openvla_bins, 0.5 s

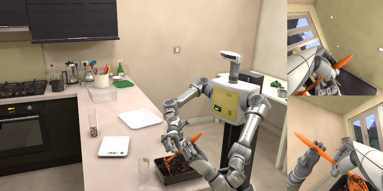R 160 277 1103, 28 74 -61, -73 -24 -64, 0, tips 18 40 122, 20 62 124, 7 49 68, -11 46 60. L 211 212 1064, -28 -70 66, 74 28 61, 6, tips 17 -41 132, 23 -63 134, 6 -63 134, -12 -63 131. Base. Camera 791, -2 -94 -34

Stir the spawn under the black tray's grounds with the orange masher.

178 103 147 128 128 128 0 128 128 128 128 128 128 128 128 128 128 128 128 179 103 146 128 128 128 0 128 128 128 128 126 129 128 128 128 128 128 128 128 128 128
